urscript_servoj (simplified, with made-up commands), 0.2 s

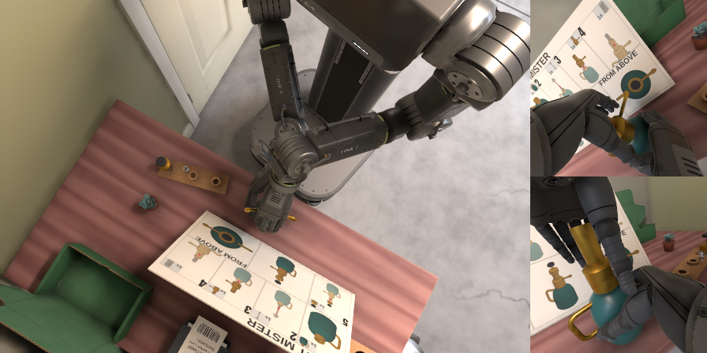R joints -3 2 -53 80 -67 -37 148, 395 105 44, 44 72 -54, 85 -52 0, 68, tips 13 -4 105, 17 76 106, 3 78 106, -11 77 103, -24 76 92. L joints -9 3 -28 117 -28 -80 44, 396 98 110, 0 0 -100, -95 -31 0, 81, tips 13 8 104, 17 -86 105, 3 -87 105, -10 -87 103, -23 -86 87. Torso joints 896. Base. Camera 471 153 1106, -12 -11 -99, -67 74 0
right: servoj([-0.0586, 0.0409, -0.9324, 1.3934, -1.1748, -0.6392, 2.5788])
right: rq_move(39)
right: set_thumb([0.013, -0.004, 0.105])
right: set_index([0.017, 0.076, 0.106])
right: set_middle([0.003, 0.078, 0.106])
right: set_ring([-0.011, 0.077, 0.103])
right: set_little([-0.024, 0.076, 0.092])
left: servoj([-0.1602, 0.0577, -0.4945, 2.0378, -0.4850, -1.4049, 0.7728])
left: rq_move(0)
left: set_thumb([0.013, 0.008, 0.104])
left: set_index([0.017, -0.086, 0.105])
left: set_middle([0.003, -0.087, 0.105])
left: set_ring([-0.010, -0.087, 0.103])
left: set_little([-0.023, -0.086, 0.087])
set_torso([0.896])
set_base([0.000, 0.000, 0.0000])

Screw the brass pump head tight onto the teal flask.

right: servoj([-0.0578, 0.0420, -0.9311, 1.3933, -1.1704, -0.6364, 2.5794])
right: rq_move(87)
right: set_thumb([0.014, 0.041, 0.101])
right: set_index([0.017, 0.050, 0.103])
right: set_middle([0.003, 0.064, 0.104])
right: set_ring([-0.010, 0.070, 0.103])
left: servoj([-0.1621, 0.0419, -0.4843, 2.0357, -0.5020, -1.4123, 0.7797])
left: rq_move(51)
left: set_thumb([0.013, -0.003, 0.104])
left: set_index([0.017, -0.076, 0.105])
left: set_middle([0.003, -0.076, 0.105])
left: set_ring([-0.010, -0.077, 0.103])
left: set_little([-0.023, -0.077, 0.091])
set_base([0.000, 0.000, -0.0001])
